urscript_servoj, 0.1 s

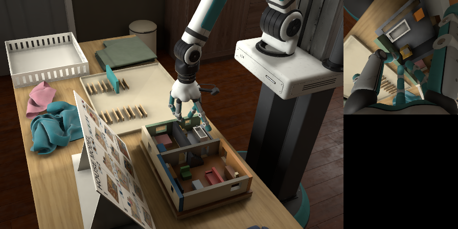R joints -9 22 128 2 30 7, 456 64 116, -1 1 -100, 100 0 -1, 23, tips 0 -20 147, 110 -36 131, 12 16 147, -12 16 147, -111 -36 131. Torso joints 683. Base. Camera 920 954 867, -34 -73 -60, -92 40 3
servoj([-0.1486, 0.3925, 2.2373, 0.0326, 0.5234, 0.1204])
rq_move(217)
set_thumb([0.000, -0.020, 0.147])
set_index([0.110, -0.036, 0.131])
set_middle([0.012, 0.016, 0.147])
set_ring([-0.012, 0.016, 0.147])
set_little([-0.111, -0.036, 0.131])
set_torso([0.683])
set_base([0.000, 0.000, 0.0000])

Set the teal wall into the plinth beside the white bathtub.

servoj([-0.0039, 0.4208, 2.1923, 0.0091, 0.5394, -0.0080])
set_index([0.113, -0.036, 0.129])
set_middle([0.011, 0.015, 0.146])
set_ring([-0.011, 0.016, 0.147])
set_little([-0.113, -0.037, 0.129])
set_base([0.000, 0.000, -0.0004])
